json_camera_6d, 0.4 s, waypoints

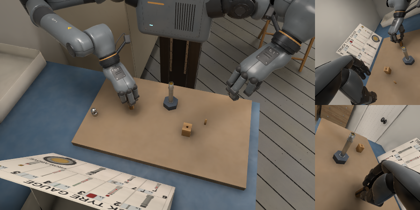R -95 -26 813, 4 59 80, 56 66 -51, 13, tips 16 30 124, 25 59 125, 6 61 125, -13 40 65. L 227 -45 627, -1 60 80, 85 -41 32, 44, tips 17 -16 124, 26 -77 125, 6 -77 125, -13 -40 67. Camera 726, -3 -58 -81
{"right": {"position": [-0.095, -0.026, 0.813], "rotation": [0.829, -0.469, 0.305, 0.558, 0.655, -0.509], "gripper": 0.013, "thumb": [0.016, 0.030, 0.124], "index": [0.025, 0.059, 0.125], "middle": [0.006, 0.061, 0.125], "ring": [-0.013, 0.040, 0.065]}, "left": {"position": [0.227, -0.045, 0.627], "rotation": [-0.521, -0.685, 0.509, 0.853, -0.411, 0.322], "gripper": 0.044, "thumb": [0.017, -0.016, 0.124], "index": [0.026, -0.077, 0.125], "middle": [0.006, -0.077, 0.125], "ring": [-0.013, -0.040, 0.067]}}

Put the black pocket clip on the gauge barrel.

{"right": {"position": [-0.091, -0.040, 0.792], "rotation": [0.829, -0.469, 0.305, 0.558, 0.655, -0.510], "gripper": 0.001, "thumb": [0.017, 0.036, 0.122], "index": [0.025, 0.056, 0.124], "middle": [0.006, 0.059, 0.125], "ring": [-0.013, 0.040, 0.061]}, "left": {"position": [0.227, -0.044, 0.627], "rotation": [-0.512, -0.689, 0.513, 0.859, -0.400, 0.319], "gripper": 0.045, "thumb": [0.017, -0.016, 0.124], "index": [0.026, -0.077, 0.125], "middle": [0.006, -0.077, 0.125], "ring": [-0.013, -0.040, 0.066]}}
